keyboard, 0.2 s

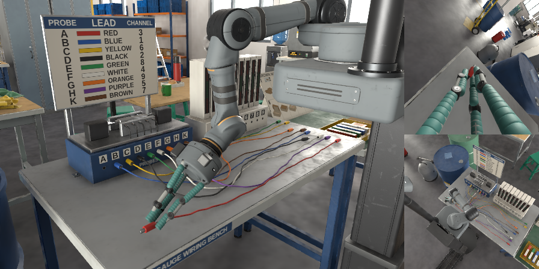R -105 421 615, -59 58 -56, -42 -81 -40, 18. Base. Camera 480, 0 33 94, 100 0 0

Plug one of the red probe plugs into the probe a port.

> a15 r8 w16 e2 x18
